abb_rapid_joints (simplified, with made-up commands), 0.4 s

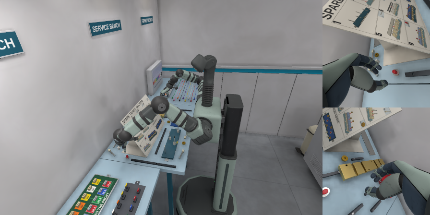R joints 155 84 53 113 76 -14 -82, 427 -369 149, 0 1 -100, 90 44 0, 22, tips 13 22 105, 20 57 105, 6 56 105, -8 34 55. L joints 140 12 -29 90 -56 -29 -45, 528 279 115, -1 0 -100, -58 81 1, 26, tips 12 -21 105, 20 -59 105, 6 -59 106, -9 -34 55. Torso joints 670. Base. Camera 54 1007 842, 25 -84 -48, -97 -26 -6
T_ROB_R: MoveAbsJ [155.4,83.8,53.0,112.6,75.9,-14.4,-82.5], v10, fine, tool0;
T_ROB_R: g_MoveTo 21.8;
T_ROB_R: Set_thumb [12.6,22.1,104.6];
T_ROB_R: Set_index [19.7,56.6,105.0];
T_ROB_R: Set_middle [5.6,56.2,105.2];
T_ROB_R: Set_ring [-8.4,33.9,55.0];
T_ROB_L: MoveAbsJ [140.3,11.7,-29.2,89.7,-56.4,-29.2,-45.3], v10, fine, tool0;
T_ROB_L: g_MoveTo 25.5;
T_ROB_L: Set_thumb [12.4,-20.6,104.9];
T_ROB_L: Set_index [20.1,-58.8,105.4];
T_ROB_L: Set_middle [5.6,-58.6,105.5];
T_ROB_L: Set_ring [-8.6,-33.7,55.3];
Set_torso [670.4];
Set_base [0.0,0.0,0.0];

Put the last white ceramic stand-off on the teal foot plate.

T_ROB_R: MoveAbsJ [155.4,84.0,53.0,112.8,75.9,-14.4,-82.5], v10, fine, tool0;
T_ROB_R: g_MoveTo 22.3;
T_ROB_R: Set_thumb [12.5,22.1,104.6];
T_ROB_R: Set_index [19.7,57.2,105.1];
T_ROB_R: Set_middle [5.6,56.2,104.4];
T_ROB_R: Set_ring [-8.4,33.9,55.1];
T_ROB_L: MoveAbsJ [117.6,16.4,-5.5,54.7,-56.6,-47.8,-44.4], v400, fine, tool0;
T_ROB_L: g_MoveTo 25.3;
T_ROB_L: Set_thumb [12.5,-20.5,104.8];
T_ROB_L: Set_index [20.1,-58.9,105.4];
T_ROB_L: Set_ring [-8.6,-33.6,55.4];
Set_base [-0.1,-0.1,0.0];
